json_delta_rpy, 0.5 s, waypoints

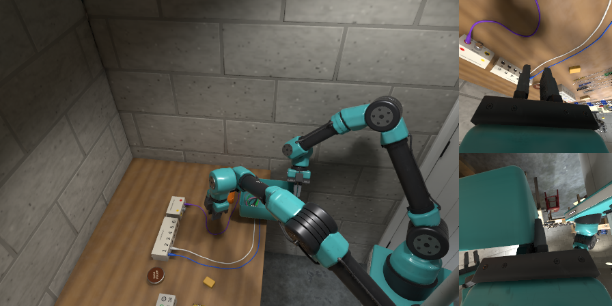R 509 -270 940, -17 62 -77, -96 -28 0, 3. L 770 0 985, 15 13 -98, -78 63 -4, 21. Camera 374 652 2021, 32 -66 -68, -91 -42 -2

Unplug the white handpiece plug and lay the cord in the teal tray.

{"right": {"position": {"x": 0.0, "y": -0.3, "z": 0.7}, "rotation": {"roll": 0.3, "pitch": -0.5, "yaw": 0.0}, "grip": 0.01}, "left": {"position": {"x": 55.0, "y": 98.0, "z": -25.1}, "rotation": {"roll": 4.3, "pitch": -2.5, "yaw": -18.7}}}
